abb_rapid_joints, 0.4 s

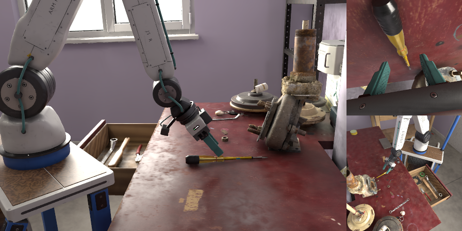R joints 30 25 141 6 -23 -3, 660 -285 808, 50 -33 -80, 55 83 0, 56. Camera 13 -929 1207, 58 75 -31, 78 -62 -4
MoveAbsJ [30.0,24.8,141.2,5.7,-23.1,-2.6], vmax, fine, tool0;
g_MoveTo 56.2;

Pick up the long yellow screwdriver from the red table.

MoveAbsJ [30.1,29.4,139.5,4.8,-26.1,-1.9], vmax, fine, tool0;
